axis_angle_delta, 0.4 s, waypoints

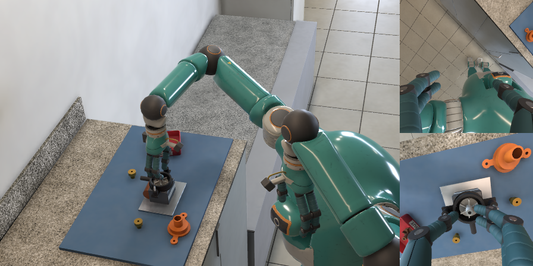R 379 -372 1042, 1 0 -100, 75 67 1, 28, tips 0 -22 145, 12 21 146, -12 24 146. L 247 177 1301, 1 0 -100, 0 -100 0, 92, tips 0 55 145, 12 -54 147, -12 -54 147. Base. Camera 763 991 2288, -28 -73 -62, -91 40 -6

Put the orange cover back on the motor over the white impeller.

right position: 0.3 0.2 1.7; rotation: -0.20 0.98 0.08 0.2; gripper: 2.8; thumb: 0.0 -0.1 0.0; index: 0.0 0.0 0.1; middle: 0.0 -0.2 0.0
left position: 0.1 0.0 -0.1; rotation: 0.06 1.00 0.06 0.1; gripper: 9.3; thumb: 0.0 0.0 0.0; index: 0.0 0.0 0.0; middle: 0.0 0.0 0.0
base: 0.0 0.0 0.0
